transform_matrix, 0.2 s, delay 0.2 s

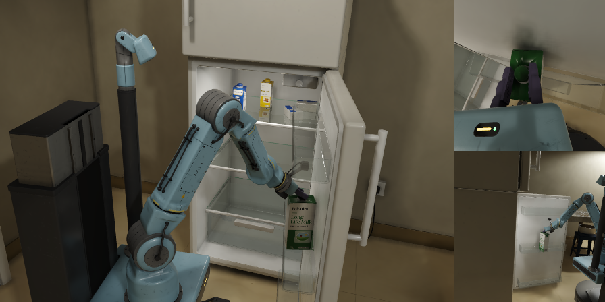R 469 376 710, 74 34 -58, 42 -91 0, 26. Base. Camera 416 -913 1401, -15 91 -39, 98 18 3
matrix: 0.529 0.415 0.740 0.469 0.244 -0.910 0.336 0.376 0.813 0.003 -0.582 0.710; gripper: 0.026
base: 0.000 0.000 0.000

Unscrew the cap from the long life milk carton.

matrix: 0.400 0.724 0.562 0.473 0.434 -0.690 0.580 0.379 0.807 0.012 -0.590 0.708; gripper: 0.000
